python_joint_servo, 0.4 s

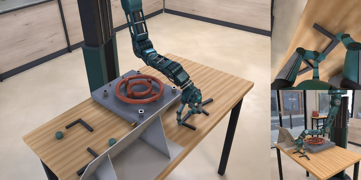R joints 39 15 80 20 -47 154, 492 -283 24, 19 -7 -98, -92 33 -21, 90, tips 0 19 123, 62 36 154, -60 35 154. Torso joints 751. Base. Camera 584 -1194 809, -31 76 -57, 94 35 -5
arm.servo_j([0.674, 0.268, 1.397, 0.351, -0.818, 2.686])
arm.gripper.move(0.090)
arm.move_thumb(0.000, 0.019, 0.123)
arm.move_index(0.062, 0.036, 0.154)
arm.move_middle(-0.060, 0.035, 0.154)
torso.move(0.751)
base.move(0.000, 0.000, 0.000)

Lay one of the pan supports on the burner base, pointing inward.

arm.servo_j([0.666, 0.317, 1.556, 0.236, -1.129, 2.725])
arm.gripper.move(0.075)
arm.move_index(0.043, 0.024, 0.155)
arm.move_middle(-0.042, 0.026, 0.155)
